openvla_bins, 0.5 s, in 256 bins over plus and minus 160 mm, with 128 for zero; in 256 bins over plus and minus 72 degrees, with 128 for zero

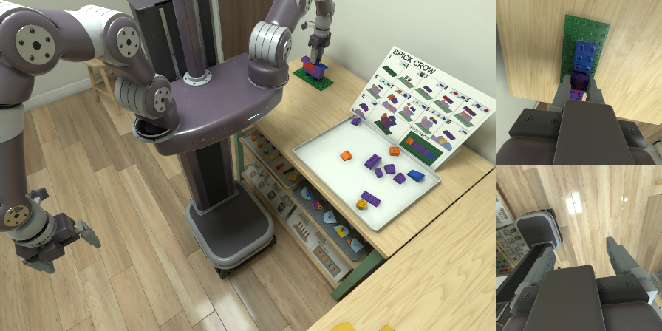R -407 204 642, 2 60 80, -83 45 -32, 94. L 324 -510 1324, 2 60 80, -77 52 -38, 31. Base. Camera 866, -2 -60 -80

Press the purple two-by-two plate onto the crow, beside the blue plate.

128 128 128 128 128 128 255 128 133 132 128 128 129 0 128 128 128
